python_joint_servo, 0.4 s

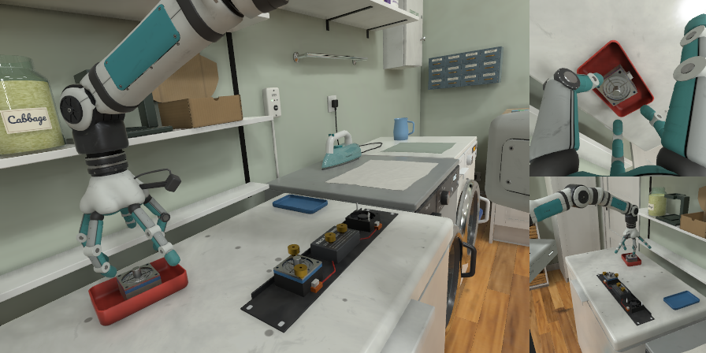R joints -53 71 44 0 66 -59, 499 587 83, 0 -1 -100, -39 92 -1, 79, tips 0 -47 146, 112 -37 129, 28 38 146, -28 38 146, -113 -37 129. Torso joints 772. Base. Camera -27 470 313, 94 -25 -24, -29 -95 -11
arm.servo_j([-0.929, 1.235, 0.761, -0.005, 1.146, -1.036])
arm.gripper.move(0.079)
arm.move_thumb(0.000, -0.047, 0.146)
arm.move_index(0.112, -0.037, 0.129)
arm.move_middle(0.028, 0.038, 0.146)
arm.move_ring(-0.028, 0.038, 0.146)
arm.move_little(-0.113, -0.037, 0.129)
torso.move(0.772)
base.move(0.000, 0.000, 0.000)

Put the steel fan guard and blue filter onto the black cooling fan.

arm.servo_j([-0.930, 1.250, 0.751, -0.002, 1.135, -1.036])
arm.move_index(0.112, -0.036, 0.130)
arm.move_ring(-0.028, 0.039, 0.146)
